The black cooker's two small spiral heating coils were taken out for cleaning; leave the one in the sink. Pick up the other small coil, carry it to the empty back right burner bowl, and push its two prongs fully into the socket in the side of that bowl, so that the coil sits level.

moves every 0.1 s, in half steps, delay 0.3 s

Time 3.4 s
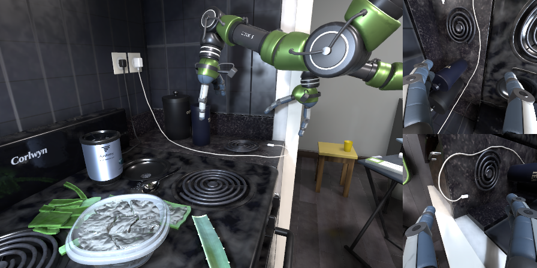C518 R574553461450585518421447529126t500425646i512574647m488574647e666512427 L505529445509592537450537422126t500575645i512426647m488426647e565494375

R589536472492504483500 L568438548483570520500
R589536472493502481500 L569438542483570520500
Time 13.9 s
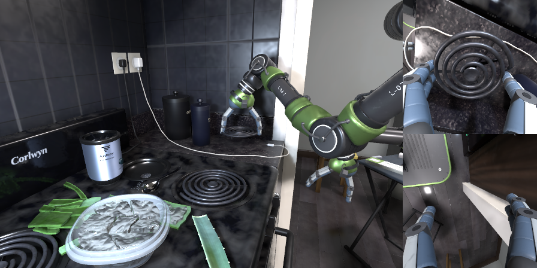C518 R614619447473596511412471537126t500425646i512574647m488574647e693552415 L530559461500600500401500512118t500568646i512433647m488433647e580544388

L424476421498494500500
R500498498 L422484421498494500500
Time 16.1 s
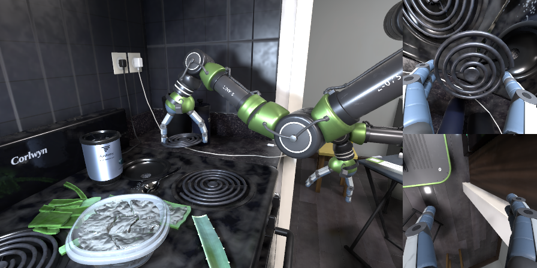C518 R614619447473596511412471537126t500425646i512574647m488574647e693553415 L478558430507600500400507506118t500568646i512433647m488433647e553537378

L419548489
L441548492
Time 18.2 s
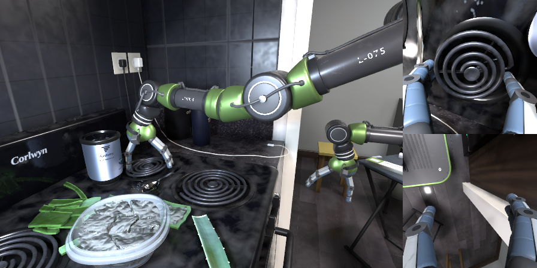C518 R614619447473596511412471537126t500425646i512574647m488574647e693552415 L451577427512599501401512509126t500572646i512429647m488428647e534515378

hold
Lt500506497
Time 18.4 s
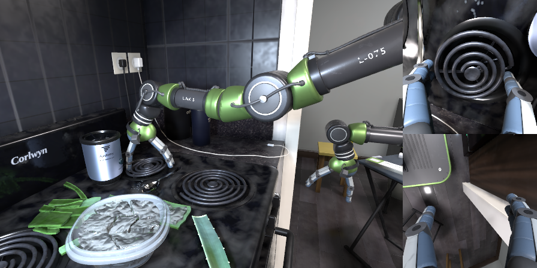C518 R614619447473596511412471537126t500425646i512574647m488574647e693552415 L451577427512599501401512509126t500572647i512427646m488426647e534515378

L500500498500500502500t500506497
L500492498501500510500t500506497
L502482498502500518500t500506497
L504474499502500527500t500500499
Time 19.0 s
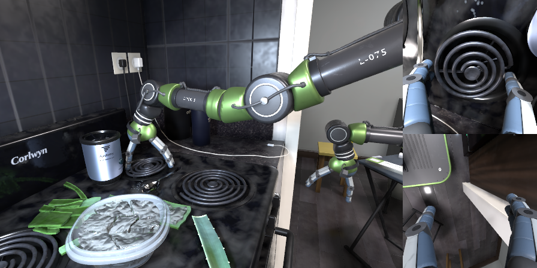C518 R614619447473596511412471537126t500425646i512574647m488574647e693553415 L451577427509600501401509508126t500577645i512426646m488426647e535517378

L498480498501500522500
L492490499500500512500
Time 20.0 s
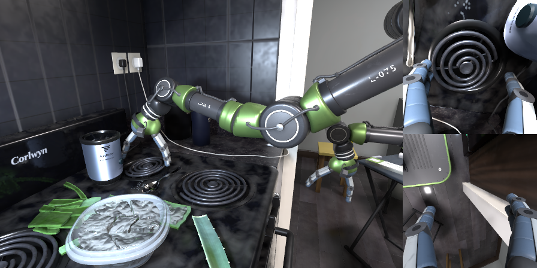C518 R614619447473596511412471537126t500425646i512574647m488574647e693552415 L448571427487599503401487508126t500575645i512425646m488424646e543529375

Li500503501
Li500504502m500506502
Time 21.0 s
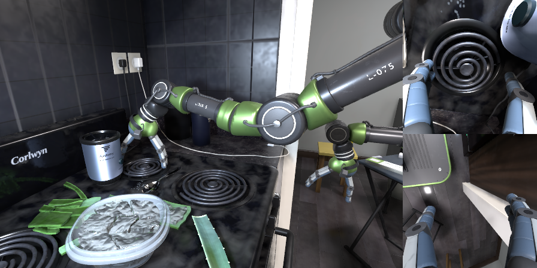C518 R614619447473596511412471537126t500425646i512574647m488574647e693552415 L446573427487599503401487508126t500575645i512427647m488427647e542528375

L509488540i500499500
L504490545
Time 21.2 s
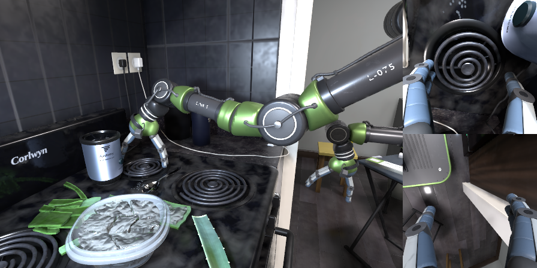C518 R614619447473596511412471537126t500425646i512574647m488574647e693552415 L447572428487599503401487508126t500575645i512428647m488427647e542528375

L496492546
L488494545
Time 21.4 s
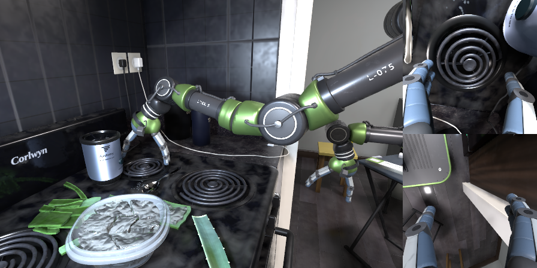C518 R614619447473596511412471537126t500425646i512574647m488574647e693552415 L448571430487599503401487508126t500575645i512426646m488427647e543528377

L482496544
L479498537
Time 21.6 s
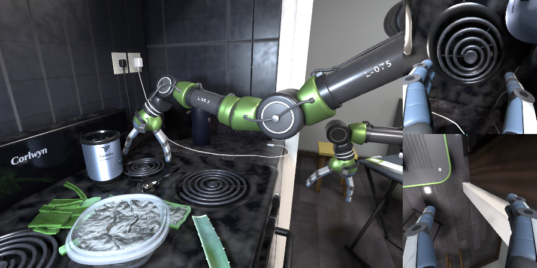C518 R614619447473596511412471537126t500425646i512574647m488574647e693552415 L448570434487599503401487508126t500575645i512426646m488427647e542525379

L483500522
L489504505
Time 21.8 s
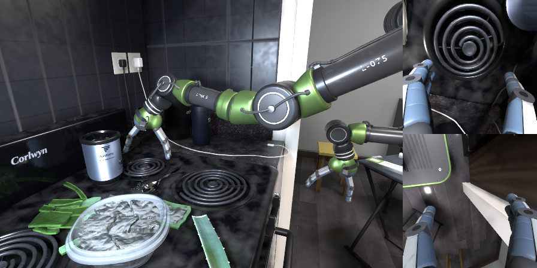C518 R614619447473596511412471537126t500425646i512574647m488574647e693552415 L447570438487599502401487508126t500575645i512426646m488427647e540520382

L493506493
L493506491
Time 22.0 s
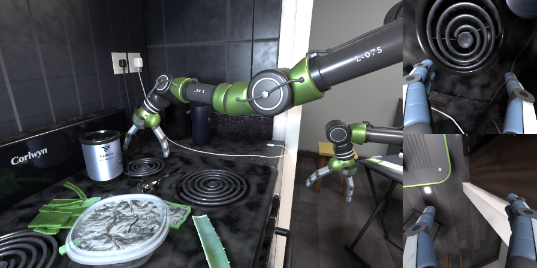C518 R614619447473596511412471537126t500425646i512574647m488574647e693552415 L445570442487599502401487508126t500575645i512426646m488427647e537512385

L495504491
L497506494
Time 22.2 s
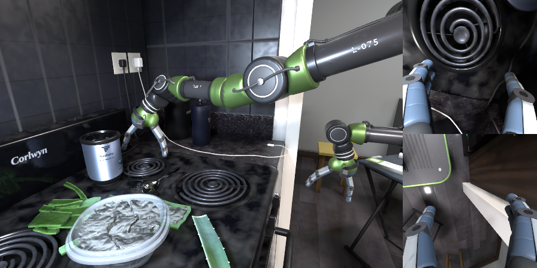C518 R614619447473596511412471537126t500425646i512574647m488574647e693552415 L444570444487599502401487508126t500575645i512426646m488427647e536507387

L499506494
L499504494
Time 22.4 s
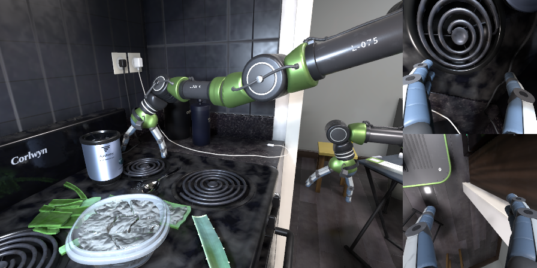C518 R614619447473596511412471537126t500425646i512574647m488574647e693552415 L443571443487599503401487508126t500575645i512426646m488427647e535506387

L499502494
L497502494
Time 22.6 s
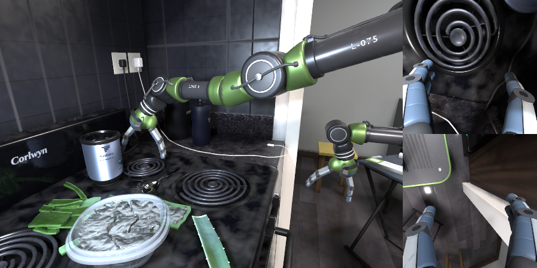C518 R614619447473596511412471537126t500425646i512574647m488574647e693552415 L443572443487599503401487508126t500575645i512426646m488427647e535505387

hold
hold
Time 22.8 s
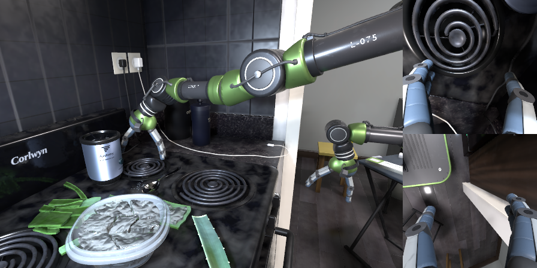C518 R614619447473596511412471537126t500425646i512574647m488574647e693552415 L442572442487599502401487508126t500575645i512426646m488427647e534504387

hold
Li500501501
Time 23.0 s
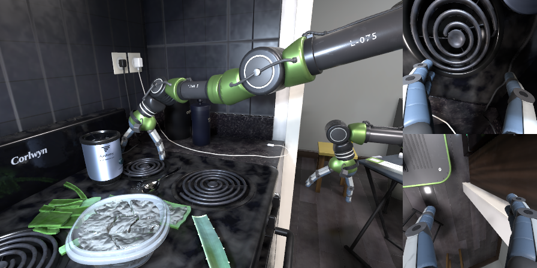C518 R614619447473596511412471537126t500425646i512574647m488574647e693552415 L442573442487599503401487508126t500575645i512426646m488427647e534502387

hold
Li500502501
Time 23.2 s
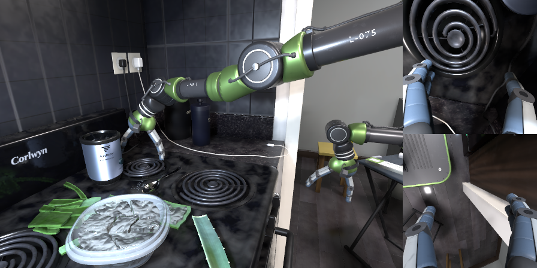C518 R614619447473596511412471537126t500425646i512574647m488574647e693552415 L442573442487599503401487508126t500575645i512425646m488427647e533500387

hold
L505496497t500492500i500510500m500508499
L505490495t500488500i500513500m500511499
L510482489500500500500t500488500i500512500m500510499
L513474482501500496500t500489500i500512500m500511500
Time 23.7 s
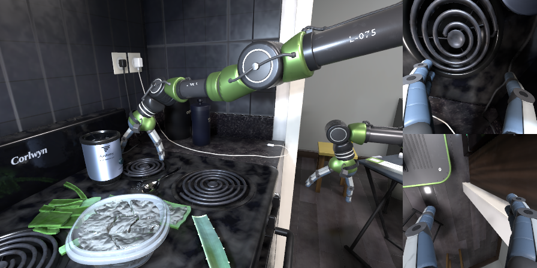C518 R614619447473596511412471537126t500425646i512574647m488574647e693552415 L442573442487599503401487508126t500575645i512425646m488427647e533500387

L516476474499502494500t500489500i500512500m500512500
L515484468499502492500t500489500i500512500m500512500
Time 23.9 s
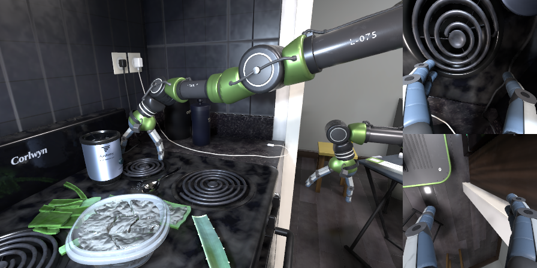C518 R614619447473596511412471537126t500425646i512574647m488574647e693552415 L442572442487599502401487508119t500569646i512432647m488434647e534503387

L515494464497502492500t500489500i500512500m500511500
L513500461497500492500t500489500i500512500m500512500
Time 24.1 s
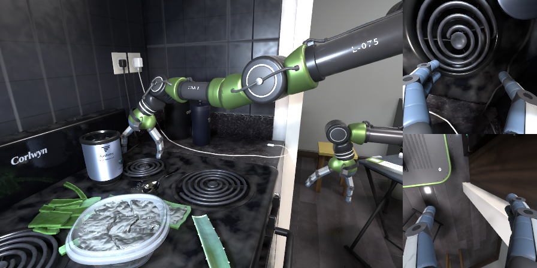C518 R614619447473596511412471537126t500425646i512574647m488574647e693552415 L443570440488599502401488508106t500562646i512439647m488439647e535509385

L514502459497500492500t500489500i500512500m500512500
L514500459499500490500t500489500i500511500m500511500
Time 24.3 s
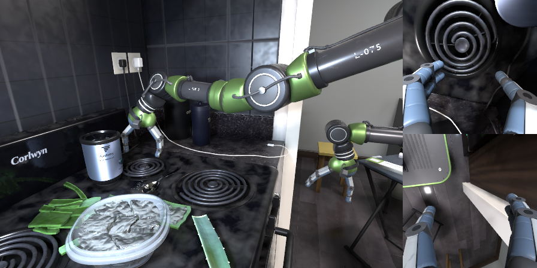C518 R614619447473596511412471537126t500425646i512574647m488574647e693552415 L444569438490599502401490509091t500555646i512447647m488447647e536513383

L513500463499502490500t500496500i500505500m500505500
L510500471t500495500i500504500m500504500
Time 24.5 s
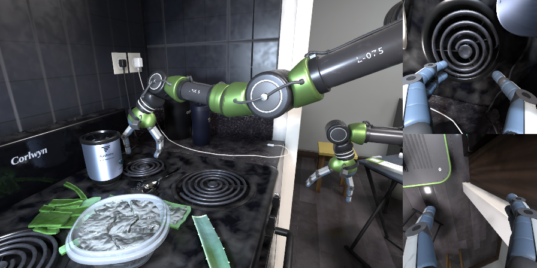C518 R614619447473596511412471537126t500425646i512574647m488574647e693552415 L445569435493600501401493509079t500549646i512453647m488453647e537516381

L507500479499500496500t500498500
Lt500493499i500506499m500506499
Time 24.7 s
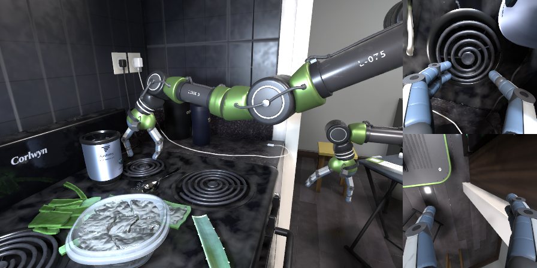C518 R614619447473596511412471537126t500425646i512574647m488574647e693552415 L446569431496600501401496509066t500543646i512460647m488460647e537519379

L503498496t500498500i500502500m500502500
Lt500492498i500506499m500506499
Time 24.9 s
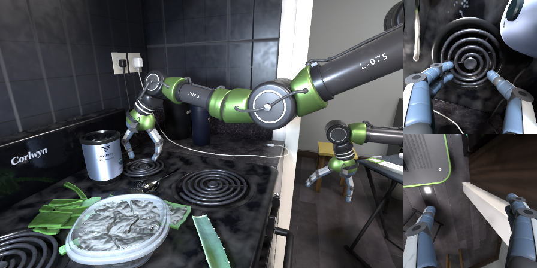C518 R614619447473596511412471537126t500425646i512574647m488574647e693552415 L447569428498600501401498510061t500541646i512462647m488462647e537520378

Lt500501500i500498500m500499500
hold
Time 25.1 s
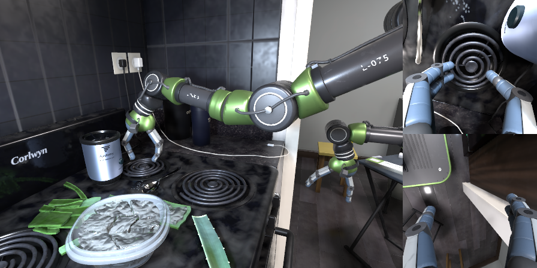C518 R614619447473596511412471537126t500425646i512574647m488574647e693552415 L447569427499600500400499510057t500538646i512464647m488464647e537521377

hold
L502510498
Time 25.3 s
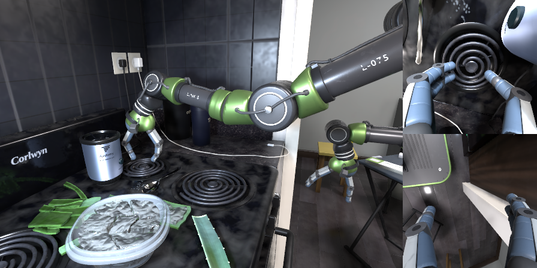C518 R614619447473596511412471537126t500425646i512574647m488574647e693552415 L447569427499600500400499510052t500536645i512466646m488466646e537521377

L502522500
L502528500
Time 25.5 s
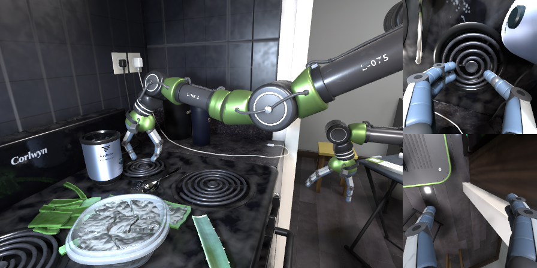C518 R614619447473596511412471537126t500425646i512574647m488574647e693552415 L447569427499600500400499510052t500535645i512466646m488466646e537521377

L502524500
L502520500
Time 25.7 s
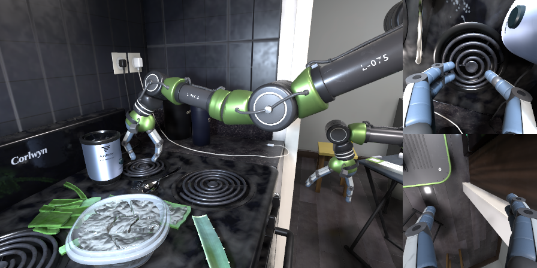C518 R614619447473596511412471537126t500425646i512574647m488574647e693552415 L447570427499600500400499510055t500537645i512465646m488465646e537521377

L502514498
L503508496
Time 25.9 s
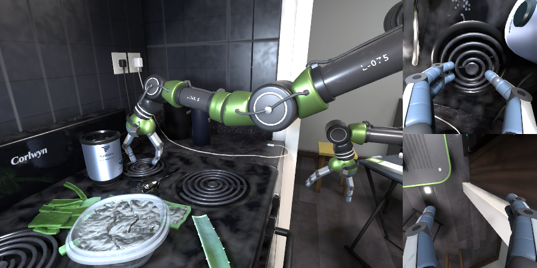C518 R614619447473596511412471537126t500425646i512574647m488574647e693552415 L447573427499600500400499510055t500537645i512464646m488465646e537521377

L505508495m500498501
L507506493
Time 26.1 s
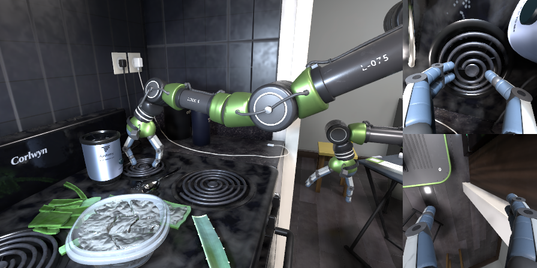C518 R614619447473596511412471537126t500425646i512574647m488574647e693552415 L447575427499600500400499510055t500537645i512464646m488465646e537521377

L507506491
Li500499501m500496501
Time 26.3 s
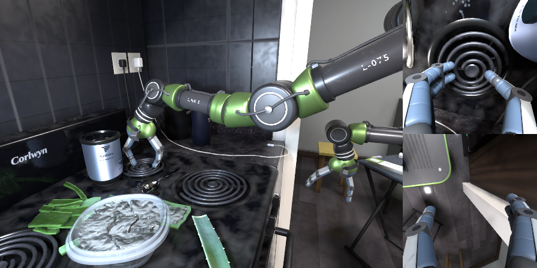C518 R614619447473596511412471537126t500425646i512574647m488574647e693552415 L447575427499600500400499510054t500536645i512464646m488466646e537521377

hold
L505506495i500498501m500495501
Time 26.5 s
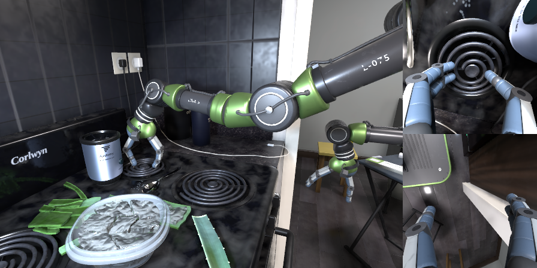C518 R614619447473596511412471537126t500425646i512574647m488574647e693552415 L448575427499600501400499510054t500537645i512465646m488466646e537521377

hold
Li500497501m500494501
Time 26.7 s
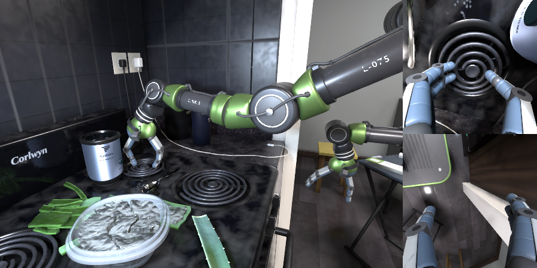C518 R614619447473596511412471537126t500425646i512574647m488574647e693552415 L448575427499600501400499510053t500537645i512465646m488467646e538522377

L505504497t500504500i500494501m500490501
L506488497t500515500i500483501m500480501
L509466495t500527499i500472499m500468499
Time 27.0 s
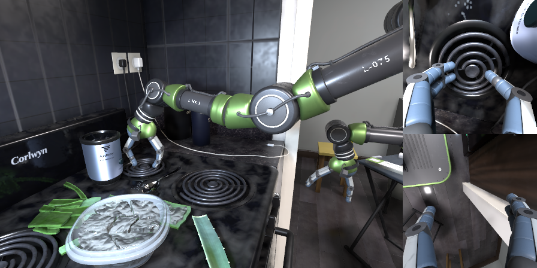C518 R614619447473596511412471537126t500425646i512574647m488574647e693552415 L448575427499600500400499509053t500536645i512465646m488466646e538522377

L519436493t500539497i500459496m500457496
L530410488t500530498i500467496m500468496
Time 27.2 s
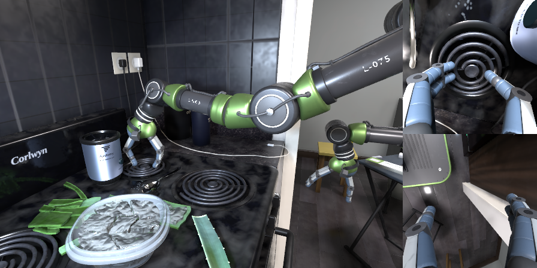C518 R614619447473596511412471537126t500425646i512574647m488574647e693552415 L448575427500600500400499509054t500536645i512465647m488466646e538522377

L545402478t500520498
L561410468i500493499m500495499
